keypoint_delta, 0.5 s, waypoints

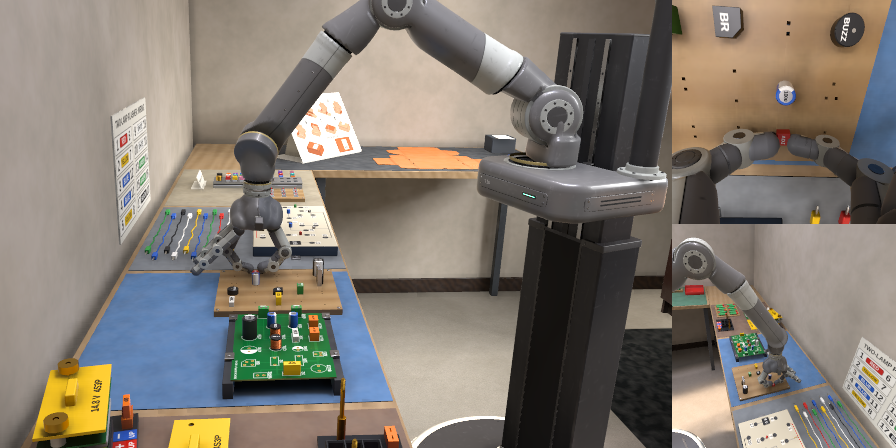R -162 507 1311, -3 100 0, -99 -3 -12, 7, tips 0 -17 158, 30 125 157, 0 13 160, -30 125 157. Base. Camera 518, 1 29 96, 100 -3 0

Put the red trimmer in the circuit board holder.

R501471499493500499507500501t500501499i500489509m500498498r500490509 B500500500
